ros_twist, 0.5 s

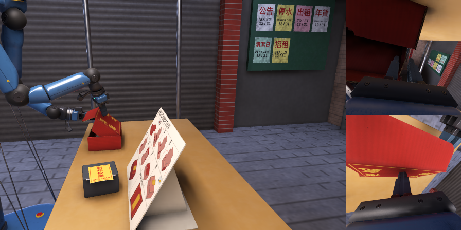R 527 1 167, 17 34 -92, -46 86 23, 0. L 467 120 118, 98 4 -17, -5 100 -5, 26. Base. Camera 638 -1332 502, 19 95 -26, 98 -19 1

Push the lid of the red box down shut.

right_twist: {linear: {x: 0.000, y: 0.000, z: 0.000}, angular: {x: 0.00, y: 0.00, z: 0.00}}
right_gripper: {position: 0.000}
left_twist: {linear: {x: -0.113, y: 0.039, z: 0.037}, angular: {x: 0.02, y: 0.52, z: -0.04}}
left_gripper: {position: 0.000}
cmd_vel: {linear: {x: 0.000, y: 0.000}, angular: {z: 0.000}}
